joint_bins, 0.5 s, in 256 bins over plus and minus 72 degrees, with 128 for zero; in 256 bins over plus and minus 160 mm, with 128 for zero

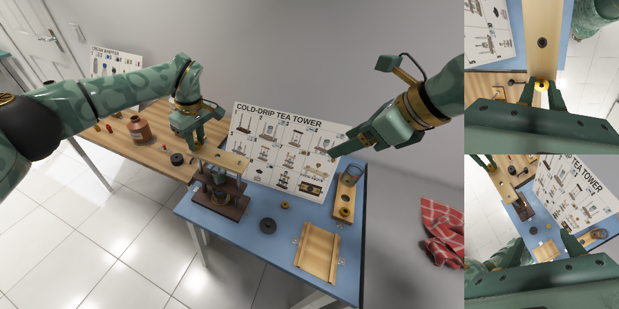R joints 103 77 -85 131 -112 82 -8, 413 -261 389, 39 32 -86, 64 -77 1, 73. L joints 93 11 -94 61 -122 104 -115, 567 72 267, 1 0 -100, -73 68 0, 26. Torso joints 405. Base. Head -4 45. Camera 125 -5 664, 70 -5 -71, -7 -100 0

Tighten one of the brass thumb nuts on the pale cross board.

128 128 128 128 128 128 128 168 130 128 125 129 132 125 77 54 128 128 128 128 128 128
